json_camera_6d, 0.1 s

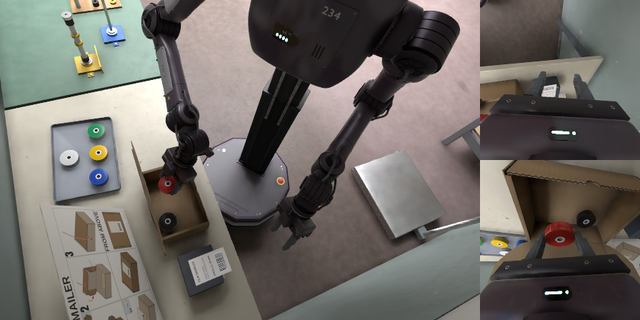R -227 73 953, -48 58 66, 56 78 -28, 58. L 121 227 883, -35 73 59, 43 68 -60, 56. Base. Camera 1819, 15 -42 -90
{"right": {"position": [-0.227, 0.073, 0.953], "rotation": [0.674, -0.233, 0.701, 0.558, 0.783, -0.276], "gripper": 0.058}, "left": {"position": [0.121, 0.227, 0.883], "rotation": [0.835, -0.042, 0.548, 0.426, 0.681, -0.596], "gripper": 0.056}, "base": [0.000, 0.000, 0.000]}

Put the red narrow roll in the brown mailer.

{"right": {"position": [-0.233, 0.079, 0.960], "rotation": [0.667, -0.229, 0.709, 0.557, 0.785, -0.271], "gripper": 0.045}, "left": {"position": [0.121, 0.227, 0.883], "rotation": [0.835, -0.043, 0.548, 0.426, 0.681, -0.596], "gripper": 0.056}, "base": [0.000, 0.000, 0.000]}
